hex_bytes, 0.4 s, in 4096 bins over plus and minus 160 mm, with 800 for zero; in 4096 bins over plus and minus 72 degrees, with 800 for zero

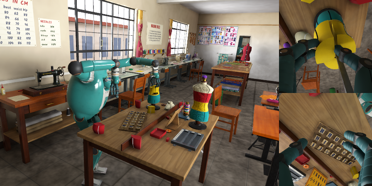R -168 420 1405, 1 100 0, -42 0 91, 69, tips 0 -44 146, 12 43 147, -12 43 147. L 180 450 1889, 6 98 18, -72 -8 69, 29, tips 0 23 145, 12 -20 145, -12 -25 146. Base. Camera 1492, 1 27 96, 100 -5 0

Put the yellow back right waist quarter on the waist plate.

80080080080080080072D8008008008008008008008008007DA8308287FE8017F2E34800800800800800800800800800800800800
